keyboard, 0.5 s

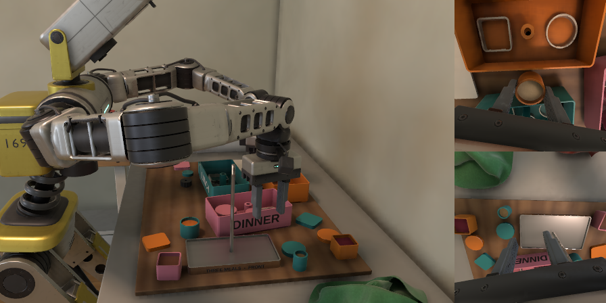R 93 386 726, 0 100 0, -92 0 -40, 45. L 87 445 1095, 0 100 0, -12 0 -99, 47. Base. Camera 1310, 1 34 94, 100 -2 0

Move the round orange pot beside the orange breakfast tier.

L> d1 f9 s1 x2
